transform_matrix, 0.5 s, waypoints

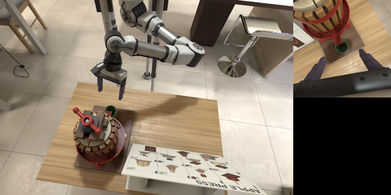R 627 -130 925, 36 -20 -91, -49 -87 0, 90. Base. Camera 995 -36 1504, -49 9 -86, 11 99 4
matrix: 0.792 -0.490 0.363 0.627 -0.446 -0.872 -0.204 -0.130 0.417 0.000 -0.909 0.925; gripper: 0.090
base: 0.000 0.000 0.000

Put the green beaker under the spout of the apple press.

matrix: 0.793 -0.490 0.362 0.624 -0.446 -0.872 -0.203 -0.130 0.414 -0.001 -0.910 0.936
